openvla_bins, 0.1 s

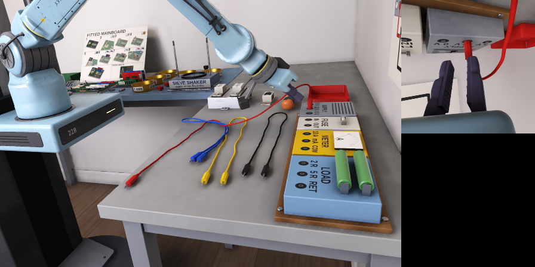R 227 -95 780, 77 54 34, -23 -26 94, 19. Base. Camera 296, -12 -93 -35

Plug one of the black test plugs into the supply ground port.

122 130 122 119 119 135 64 128 128 128
